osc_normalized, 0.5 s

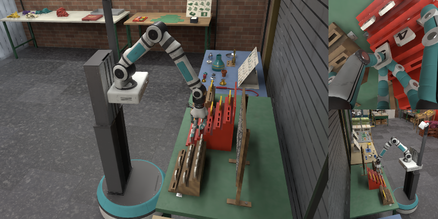R 546 -131 146, 4 0 -100, 100 -8 4, 5, tips 0 -10 146, 90 -29 145, 6 8 147, -7 9 146, -98 -32 141. Base. Camera 569 -1501 1144, -15 83 -54, 99 15 -5

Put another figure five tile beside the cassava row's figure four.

[0.000, 0.008, -0.077, 0.000, -0.018, -0.014, 1.00, 0.000, 0.000, 0.000, 0.000, 0.000, 0.000, 0.000, 0.000, 0.000, 0.000, 0.000, 0.000, 0.000, 0.000, 0.000, 0.000, 0.000, 0.000]
